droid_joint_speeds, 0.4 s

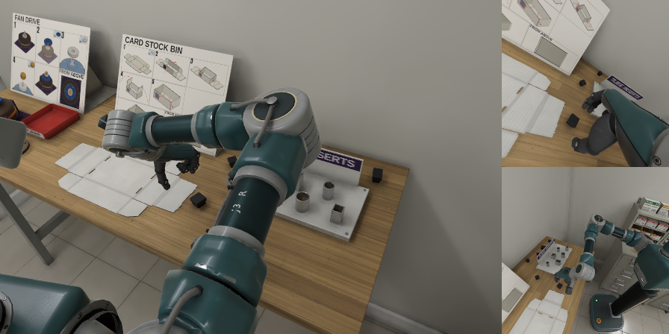R joints 101 14 -107 98 -116 89 -65, 558 36 982, 0 0 -100, 88 -47 0, 60, tips 15 9 124, 24 84 125, 6 84 125, -10 40 67, -21 39 59. Torso joints 704. Base. Camera -28 -276 1567, 73 17 -66, 18 -98 -4

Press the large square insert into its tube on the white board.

[-0.20, 0.00, -0.12, -0.25, -0.13, -0.13, 0.07, 0.37, 0.000, 0.000, 0.000, 0.000, 0.000, 0.000, 0.000, 0.000, 0.000, 0.000, 0.000, 0.000, 0.000, 0.000, 0.000, 0.000, 0.000, 0.000, 0.000]
